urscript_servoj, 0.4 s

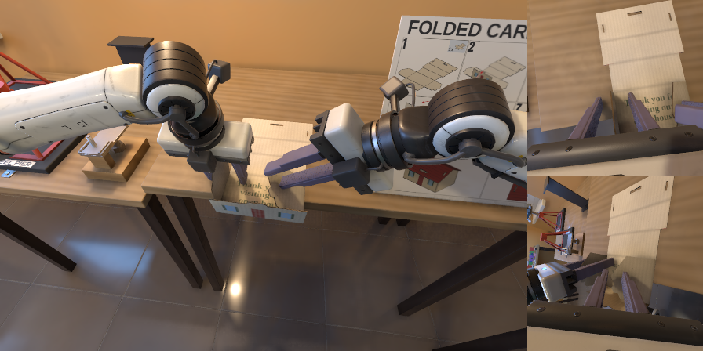R joints 66 48 -63 127 -104 59 87, 430 -14 66, 29 67 -68, -9 -69 -72, 30. L joints 81 33 -77 115 -113 94 72, 470 89 17, 34 -5 -94, -13 -99 1, 56. Torso joints 217. Base. Head 2 49. Camera 147 3 384, 66 3 -75, 4 -100 0
servoj([1.1538, 0.8420, -1.1023, 2.2133, -1.8157, 1.0302, 1.5197]) # right
rq_move(195) # right
servoj([1.4143, 0.5675, -1.3380, 2.0126, -1.9648, 1.6470, 1.2512]) # left
rq_move(144) # left
set_torso([0.217])
set_base([0.000, 0.000, 0.0000])
set_head([0.0382, 0.8481])

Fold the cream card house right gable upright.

servoj([1.0891, 0.7934, -1.1474, 2.1953, -1.9387, 0.9830, 1.5512]) # right
servoj([1.4107, 0.5633, -1.3467, 2.0078, -1.9719, 1.6475, 1.2526]) # left
set_base([0.000, 0.000, -0.0001])
